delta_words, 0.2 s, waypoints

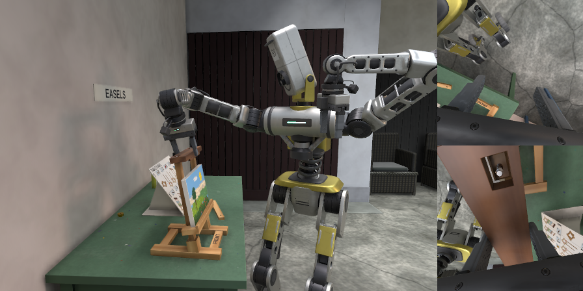R -116 175 1021, 21 93 31, -97 17 15, 55. L 359 94 924, 3 99 10, 16 9 -98, 78. Base. Camera 1198, 0 14 99, 100 1 0

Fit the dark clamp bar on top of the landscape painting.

R right 1 down 9 close 10 L right 0 B500500500
